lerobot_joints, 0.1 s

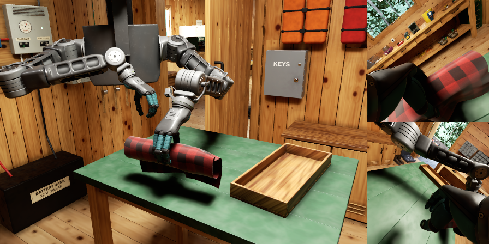R joints 74 28 -79 125 -124 71 -139, 386 67 163, 1 1 -100, 58 82 1, 31, tips 15 24 124, 21 70 125, 4 70 125, -12 70 122. L joints 60 26 -52 74 63 -66 -10, 676 103 112, 1 -1 -100, -71 70 -1, 61, tips 16 -2 124, 21 -78 126, 4 -79 125, -12 -79 121. Torso joints 320. Base. Camera 1425 10 446, -94 18 -30, 19 98 -3
{"right_j1.pos": 74.4, "right_j2.pos": 28.4, "right_j3.pos": -79.1, "right_j4.pos": 124.7, "right_j5.pos": -123.9, "right_j6.pos": 71.3, "right_j7.pos": -139.0, "right_grip.pos": 32, "right_thumb_x.pos": 15.2, "right_thumb_y.pos": 24.1, "right_thumb_z.pos": 124.2, "right_index_x.pos": 21.0, "right_index_y.pos": 69.6, "right_index_z.pos": 125.5, "right_middle_x.pos": 3.7, "right_middle_y.pos": 69.8, "right_middle_z.pos": 125.0, "right_ring_x.pos": -12.3, "right_ring_y.pos": 69.8, "right_ring_z.pos": 122.0, "left_j1.pos": 60.4, "left_j2.pos": 25.6, "left_j3.pos": -51.8, "left_j4.pos": 74.0, "left_j5.pos": 62.8, "left_j6.pos": -66.3, "left_j7.pos": -9.7, "left_grip.pos": 64, "left_thumb_x.pos": 16.0, "left_thumb_y.pos": -2.1, "left_thumb_z.pos": 124.4, "left_index_x.pos": 20.9, "left_index_y.pos": -77.7, "left_index_z.pos": 125.7, "left_middle_x.pos": 3.7, "left_middle_y.pos": -78.8, "left_middle_z.pos": 125.0, "left_ring_x.pos": -12.3, "left_ring_y.pos": -78.9, "left_ring_z.pos": 121.5, "t1.pos": 319.7, "forward.pos": 0.0, "left.pos": 0.0, "turn_left.pos": 0.0}

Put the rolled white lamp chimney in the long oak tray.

{"right_j1.pos": 74.4, "right_j2.pos": 28.4, "right_j3.pos": -79.1, "right_j4.pos": 124.7, "right_j5.pos": -123.9, "right_j6.pos": 71.3, "right_j7.pos": -139.0, "right_grip.pos": 32, "right_thumb_x.pos": 15.2, "right_thumb_y.pos": 24.2, "right_thumb_z.pos": 124.3, "right_index_x.pos": 21.0, "right_index_y.pos": 69.8, "right_index_z.pos": 125.5, "right_middle_x.pos": 3.7, "right_middle_y.pos": 70.1, "right_middle_z.pos": 125.1, "right_ring_x.pos": -13.0, "right_ring_y.pos": 69.7, "right_ring_z.pos": 122.0, "left_j1.pos": 60.9, "left_j2.pos": 29.5, "left_j3.pos": -50.1, "left_j4.pos": 77.2, "left_j5.pos": 59.4, "left_j6.pos": -67.6, "left_j7.pos": -1.7, "left_grip.pos": 49, "left_thumb_x.pos": 16.7, "left_thumb_y.pos": -31.6, "left_thumb_z.pos": 122.1, "left_index_x.pos": 20.5, "left_index_y.pos": -61.3, "left_index_z.pos": 122.6, "left_middle_x.pos": 3.8, "left_middle_y.pos": -73.3, "left_middle_z.pos": 124.1, "left_ring_x.pos": -11.8, "left_ring_y.pos": -74.4, "left_ring_z.pos": 121.5, "t1.pos": 319.8, "forward.pos": 0.1, "left.pos": -0.1, "turn_left.pos": 0.0}
